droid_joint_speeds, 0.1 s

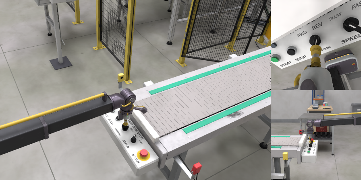R joints -94 87 291 286 0 -86 18, -18 1053 789, 0 0 -100, 97 -24 0, 40. Torso joints 545. Camera 812 526 1885, -62 43 -66, 51 86 8

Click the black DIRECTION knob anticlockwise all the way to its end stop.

[0.01, -0.06, 0.005, 0.005, 0.03, 0.04, 0.04, 0.00, 0.000]
